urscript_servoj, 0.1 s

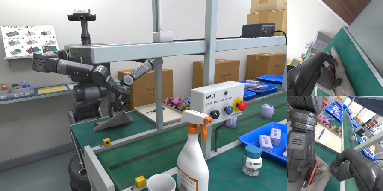R joints 96 21 -104 76 115 -43 -33, 547 19 117, 1 2 -100, 23 97 2, 0, tips 16 36 123, 23 47 124, 5 43 123, -10 43 56, -22 42 51. L joints 89 35 -113 111 45 -29 15, 441 19 32, 31 -1 -95, -16 99 -7, 42, tips 14 -18 124, 24 -75 125, 7 -76 125, -9 -41 66, -21 -39 59. Torso joints 246. Base. Camera 1483 -398 461, -83 48 -27, 51 86 -5
servoj([1.6810, 0.3585, -1.8211, 1.3244, 2.0041, -0.7432, -0.5685]) # right
rq_move(255) # right
set_thumb([0.016, 0.036, 0.123]) # right
set_index([0.023, 0.047, 0.124]) # right
set_middle([0.005, 0.043, 0.123]) # right
set_ring([-0.010, 0.043, 0.056]) # right
set_little([-0.022, 0.042, 0.051]) # right
servoj([1.5469, 0.6151, -1.9692, 1.9457, 0.7836, -0.4999, 0.2629]) # left
rq_move(144) # left
set_thumb([0.014, -0.018, 0.124]) # left
set_index([0.024, -0.075, 0.125]) # left
set_middle([0.007, -0.076, 0.125]) # left
set_ring([-0.009, -0.041, 0.066]) # left
set_little([-0.021, -0.039, 0.059]) # left
set_torso([0.246])
set_base([0.000, 0.000, 0.0000])

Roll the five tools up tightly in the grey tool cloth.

servoj([1.6794, 0.3571, -1.8205, 1.3214, 2.0048, -0.7439, -0.5701]) # right
set_thumb([0.017, 0.049, 0.119]) # right
set_index([0.021, 0.040, 0.121]) # right
set_middle([0.005, 0.039, 0.121]) # right
set_little([-0.021, 0.041, 0.052]) # right
servoj([1.5573, 0.6009, -1.9832, 1.9114, 0.8149, -0.4777, 0.2403]) # left
rq_move(143) # left
set_thumb([0.015, -0.018, 0.124]) # left
set_index([0.024, -0.075, 0.126]) # left
set_middle([0.006, -0.076, 0.125]) # left
set_base([0.000, 0.000, 0.0001])
